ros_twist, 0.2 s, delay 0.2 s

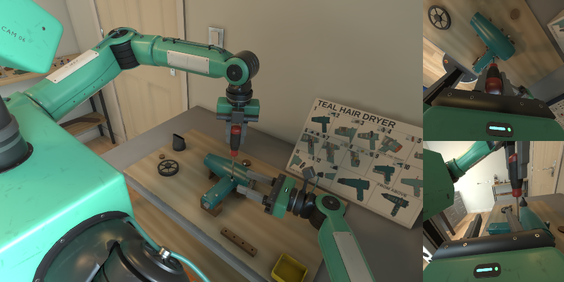R 471 -176 176, -17 99 0, 99 17 -1, 56. L 532 -90 250, 0 0 -100, 55 -83 0, 29. Base. Camera 39 -394 651, 64 51 -58, 63 -77 2

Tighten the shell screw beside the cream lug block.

right_twist: {linear: {x: 0.000, y: 0.000, z: 0.000}, angular: {x: 0.00, y: 0.00, z: 0.00}}
right_gripper: {position: 0.056}
left_twist: {linear: {x: -0.005, y: -0.002, z: -0.001}, angular: {x: 0.03, y: 0.00, z: 2.16}}
left_gripper: {position: 0.000}
cmd_vel: {linear: {x: 0.000, y: 0.000}, angular: {z: 0.00}}
